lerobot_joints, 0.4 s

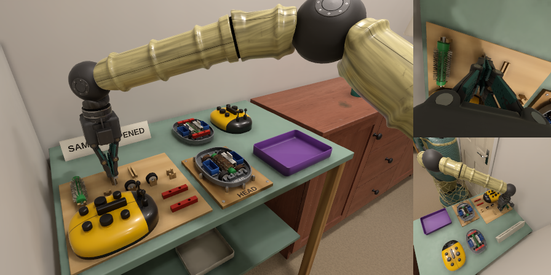R joints 120 11 49 69 -48 -73 53, 904 -14 852, 0 1 -100, -22 -98 -1, 2. Torso joints 410. Camera 336 172 1244, 63 -60 -49, -69 -72 -1
{"j1.pos": 120.2, "j2.pos": 11.3, "j3.pos": 48.8, "j4.pos": 68.8, "j5.pos": -47.7, "j6.pos": -72.9, "j7.pos": 52.5, "grip.pos": 2, "t1.pos": 409.6}

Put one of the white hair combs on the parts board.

{"j1.pos": 120.2, "j2.pos": 11.0, "j3.pos": 48.6, "j4.pos": 68.5, "j5.pos": -47.7, "j6.pos": -73.3, "j7.pos": 52.4, "grip.pos": 14, "t1.pos": 409.6}
